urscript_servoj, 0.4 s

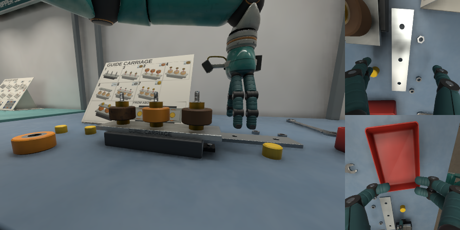R joints 120 93 -73 117 -67 98 53, 424 -290 120, -6 0 -100, -100 -1 6, 46, tips 0 -32 130, 12 31 130, -12 31 131. L joints 129 35 -83 83 -76 87 77, 508 -40 58, 0 0 -100, 100 2 0, 126, tips 0 75 146, 12 -74 147, -12 -73 147. Torso joints 370. Base. Camera 182 25 102, 95 27 -14, 27 -96 0
servoj([2.0964, 1.6224, -1.2669, 2.0412, -1.1742, 1.7107, 0.9171]) # right
rq_move(162) # right
set_thumb([0.000, -0.032, 0.130]) # right
set_index([0.012, 0.031, 0.130]) # right
set_middle([-0.012, 0.031, 0.131]) # right
servoj([2.2449, 0.6090, -1.4400, 1.4510, -1.3286, 1.5251, 1.3365]) # left
rq_move(0) # left
set_thumb([0.000, 0.075, 0.146]) # left
set_index([0.012, -0.074, 0.147]) # left
set_middle([-0.012, -0.073, 0.147]) # left
set_torso([0.370])
set_base([0.000, 0.000, 0.0000])

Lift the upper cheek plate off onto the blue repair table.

set_index([0.012, 0.030, 0.130]) # right
set_middle([-0.012, 0.032, 0.130]) # right
servoj([2.2229, 0.6083, -1.4509, 1.4746, -1.3484, 1.5009, 1.3531]) # left
rq_move(40) # left
set_thumb([0.000, 0.063, 0.145]) # left
set_index([0.012, -0.060, 0.147]) # left
set_middle([-0.012, -0.059, 0.147]) # left
